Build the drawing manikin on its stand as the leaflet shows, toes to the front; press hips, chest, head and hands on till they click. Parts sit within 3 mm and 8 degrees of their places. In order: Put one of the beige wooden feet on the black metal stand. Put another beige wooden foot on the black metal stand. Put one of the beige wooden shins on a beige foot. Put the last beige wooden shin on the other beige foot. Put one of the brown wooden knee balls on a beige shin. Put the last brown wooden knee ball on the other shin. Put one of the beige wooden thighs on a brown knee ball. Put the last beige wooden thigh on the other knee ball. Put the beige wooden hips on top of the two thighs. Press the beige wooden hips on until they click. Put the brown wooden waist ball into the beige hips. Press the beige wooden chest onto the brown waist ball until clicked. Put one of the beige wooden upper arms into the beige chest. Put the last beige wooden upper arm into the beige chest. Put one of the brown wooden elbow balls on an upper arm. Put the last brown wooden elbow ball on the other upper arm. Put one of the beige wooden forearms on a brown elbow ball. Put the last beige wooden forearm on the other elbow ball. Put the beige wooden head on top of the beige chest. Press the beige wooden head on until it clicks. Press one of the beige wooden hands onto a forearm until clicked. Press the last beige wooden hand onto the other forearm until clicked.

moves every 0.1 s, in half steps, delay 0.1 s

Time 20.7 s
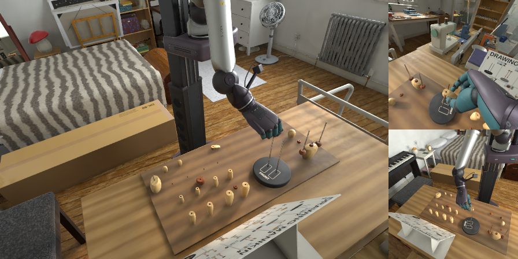C540 R552625388534591526560500420006t516532624i516562625m507544566r490542558l479541553e510506443

hold
hold
R497502503497504503500
R499504504497508506500
R499506504
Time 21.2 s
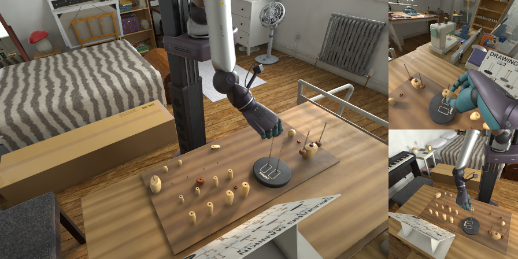C540 R552625388533591524559500419006t516532624i516562625m507544566r490542558l479541553e510505444

R500508506
R500510503
R499510501
R499508501
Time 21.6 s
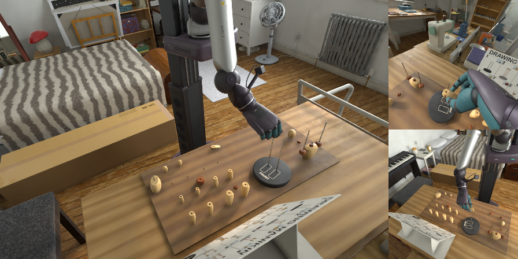C540 R552627389532592524558501418006t516532624i516562625m507544566r490542558l479541553e510506443

R499506501
R500504503
hold
hold
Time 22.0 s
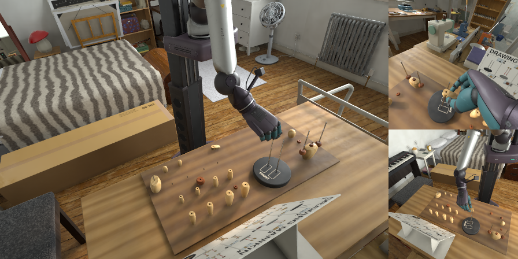C540 R552628389532592524558501418006t516532624i516562625m507544566r490542558l479541553e510507443

hold
R499516501
R499536501
R499562501
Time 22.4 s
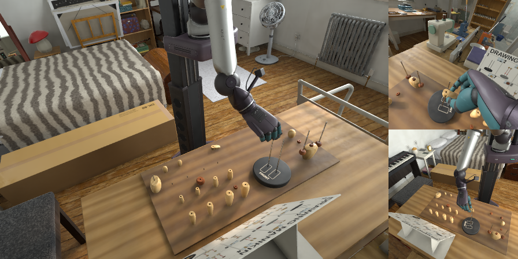C540 R552631389532592524558501418006t516532624i516562625m507544566r490542558l479541553e510509441

R499578501e485560462
R499590501
R497594503t501505499i500496499m499500501r500500501l500499501
R499596501
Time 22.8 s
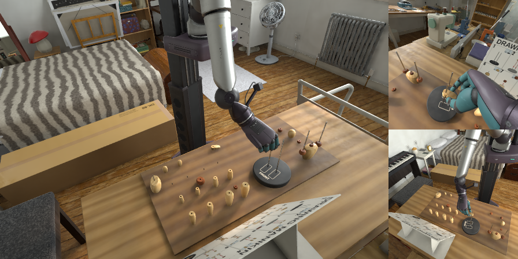C540 R552645389532592524558501418006t516532624i516562625m507544566r490542559l479541553e508520435

R499596501t501506498i500495499
R499596501
R499592501t501507498m500500499r500500499l500501499
R499578501t501508498i501493498m500500498e491574481
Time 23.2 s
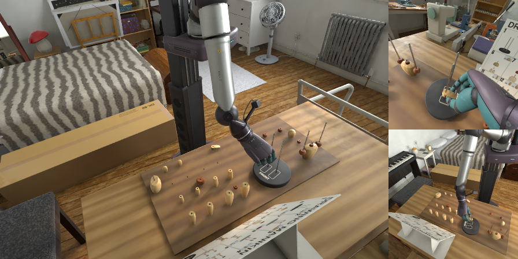C540 R552661389532592524558501419006t516532624i515562625m506544566r490542559l478540554e508534430

R499562501t501509498i501492498m500500498r500501498l500501498
R500536503t501507498i501493498m500501498r500501498
Ri501495499
Rt501504499i501496499m501500500l501500500
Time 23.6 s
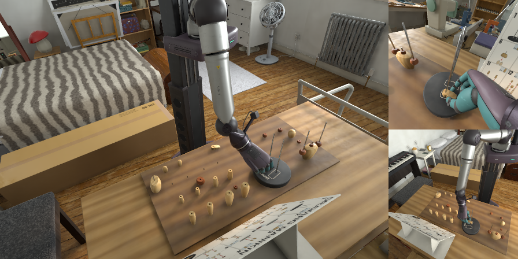C540 R552669389532592524558501418006t516532624i516562625m506545564r490543557l478541552e507541428

R499500501i500496499m500499502r500499501l501500501
Rr500499502
Rl500499502
Rt500503499i500498499r499500500l500500501
